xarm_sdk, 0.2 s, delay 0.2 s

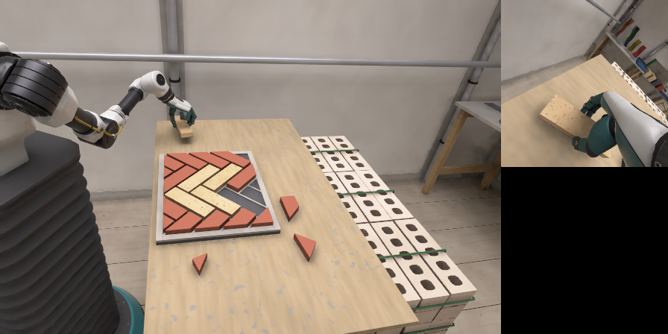R 628 -187 955, 0 1 -100, 70 -72 -1, 43, tips 15 18 125, 23 76 125, 6 76 125, -10 40 61, -21 39 55. Base. Camera -480 -819 1616, 79 22 -57, 32 -94 8
arm.set_servo_cartesian([627.8, -187.3, 954.6, -179.6, 0.0, 44.3])
arm.set_gripper_position(385)
arm.move_thumb(15.5, 17.7, 124.6)
arm.move_index(23.1, 76.1, 125.5)
arm.move_middle(5.7, 76.2, 125.2)
arm.move_ring(-9.8, 39.8, 60.7)
arm.move_little(-20.6, 39.3, 55.0)
base.move(0.0, 0.0, 0.0)

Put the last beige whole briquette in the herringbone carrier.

arm.set_servo_cartesian([577.9, -231.7, 980.3, -176.8, 0.0, 58.6])
arm.set_gripper_position(253)
arm.move_thumb(18.3, 52.1, 114.3)
arm.move_index(22.1, 58.1, 121.4)
arm.move_middle(5.4, 59.3, 120.2)
arm.move_ring(-9.8, 40.8, 57.7)
arm.move_little(-21.1, 40.4, 51.8)
base.move(0.1, 0.0, 0.0)
